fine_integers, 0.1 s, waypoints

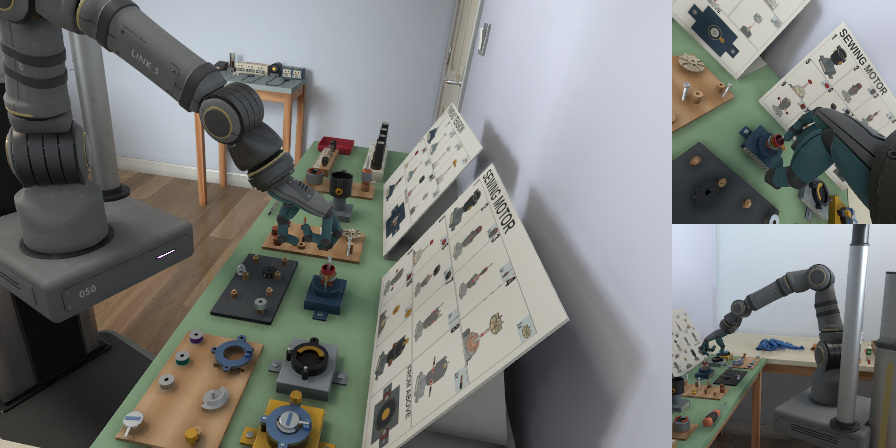R 500 112 81, 0 0 -100, 91 41 0, 15, tips 14 20 91, 14 59 92, 5 37 62. Base. Camera 813 -361 411, -44 78 -45, 84 53 9
50042,11204,8098,-16997,-26354,-11,1544,1376,2005,9071,1386,5920,9218,547,3698,6223,0,0,0

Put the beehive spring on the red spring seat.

42135,9167,4338,-11928,-29027,40,1606,1368,2014,9070,1371,5924,9212,549,3700,6153,49,2,0
